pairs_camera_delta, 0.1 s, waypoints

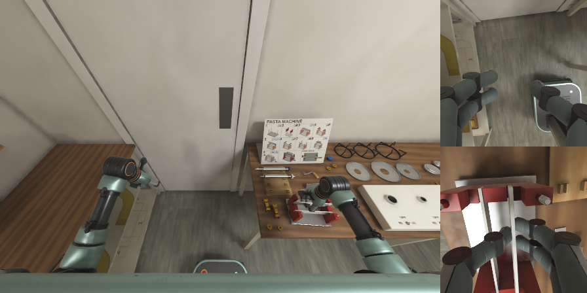R 424 280 746, 1 58 81, 6 -81 58, 0, tips 0 -8 144, 12 7 146, -12 7 146. L -330 176 703, 0 46 89, 99 15 -7, 36, tips 0 27 146, 12 -26 147, -12 -26 147. Base. Head 0 49. Camera 844, 0 -65 -76

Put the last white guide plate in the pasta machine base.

R: position x=+0 y=+0 z=+1 rotation rx=+0.2 ry=+0.2 rz=-0.1 thumb thumb_x=+0 thumb_y=+28 thumb_z=-18 index index_x=+0 index_y=-22 index_z=-12 middle middle_x=+0 middle_y=-22 middle_z=-12 | L: position x=+0 y=+0 z=+0 rotation rx=-0.1 ry=-0.2 rz=-0.2 grip=-1 thumb thumb_x=+0 thumb_y=+0 thumb_z=+0 index index_x=+0 index_y=-1 index_z=+0 middle middle_x=+0 middle_y=-1 middle_z=+0 | base forward=+0 left=+0 turn_left=+0.0 | head pan=+0.9 tilt=-0.3
